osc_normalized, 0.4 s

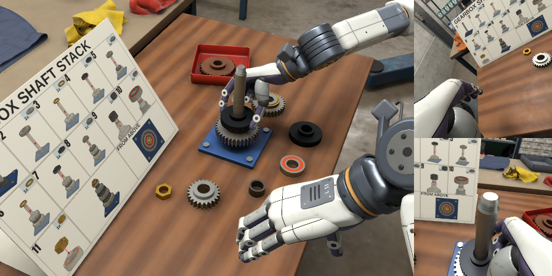R 649 -262 814, 27 43 -86, 86 -52 1, 44, tips 16 6 124, 15 86 125, 6 45 62, -10 43 56, -22 42 51. L 542 121 929, 0 0 -100, -100 0 0, 96, tips 15 12 123, 21 -106 124, 4 -106 125, -13 -107 122, -28 -104 102. Base. Camera 600 469 1435, 11 -72 -69, -99 -16 0

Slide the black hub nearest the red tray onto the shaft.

[-0.002, -0.004, -0.046, 0.000, 0.000, 0.000, 0.40, 0.001, 0.034, -0.014, 0.005, -0.028, -0.014, 0.000, 0.000, 0.000, 0.000, 0.000, 0.000, 0.000, 0.000, 0.000, 0.000, 0.000, 0.000, 0.000, 0.000, 0.000, -1.00, 0.000, 0.000, 0.000, 0.000, 0.000, 0.000, 0.000, 0.000, 0.000, 0.000, 0.000, 0.000, 0.000, 0.000, 0.000, 0.000, 0.000, 0.000]
